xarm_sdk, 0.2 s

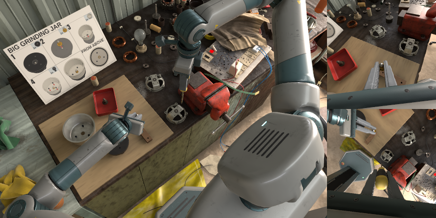R 436 -203 329, -1 0 -100, 49 -87 0, 29. L 549 -53 107, 32 -55 -77, -87 -50 0, 15. Base. Camera 109 201 1080, 35 -33 -88, -68 -73 0
right.set_servo_cartesian([436.3, -203.5, 328.6, -179.8, 0.7, 29.6])
right.set_gripper_position(193)
left.set_servo_cartesian([548.8, -52.6, 106.9, -179.6, -39.9, -60.3])
left.set_gripper_position(98)
base.move(0.0, 0.0, 0.0)

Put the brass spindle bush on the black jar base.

right.set_servo_cartesian([436.2, -203.0, 329.0, -179.8, 0.7, 29.6])
right.set_gripper_position(0)
left.set_servo_cartesian([544.0, 24.7, 108.7, -179.8, -39.8, -60.2])
left.set_gripper_position(2)
base.move(0.1, -0.1, 0.0)
